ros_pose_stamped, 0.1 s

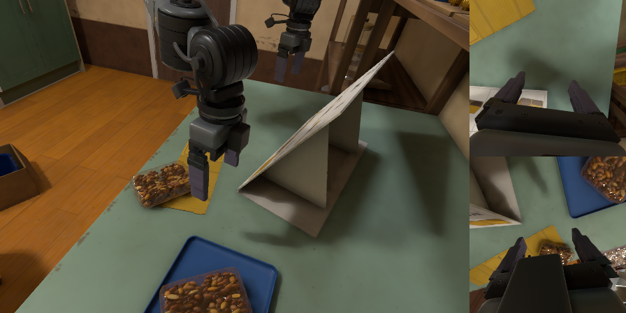R 480 -264 112, 0 0 -100, 51 -86 0, 94. L 173 135 132, 0 0 -100, -33 95 0, 87. Base. Camera 780 -426 432, -65 42 -63, 49 87 8
right_pose: {position: {x: 0.4797, y: -0.2641, z: 0.1116}, orientation: {x: 0.964, y: 0.267, z: 0.000, w: 0.000}}
right_gripper: {position: 0.0940}
left_pose: {position: {x: 0.1732, y: 0.1346, z: 0.1323}, orientation: {x: 0.166, y: -0.986, z: 0.000, w: 0.001}}
left_gripper: {position: 0.0870}
base: {forward: 0.0000, left: 0.0000, turn_left: 0.000}

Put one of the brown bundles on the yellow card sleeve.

right_pose: {position: {x: 0.4792, y: -0.2640, z: 0.1115}, orientation: {x: 0.964, y: 0.267, z: 0.000, w: 0.000}}
left_pose: {position: {x: 0.1727, y: 0.1347, z: 0.1322}, orientation: {x: 0.166, y: -0.986, z: -0.001, w: 0.001}}
base: {forward: 0.0054, left: -0.0009, turn_left: 0.028}
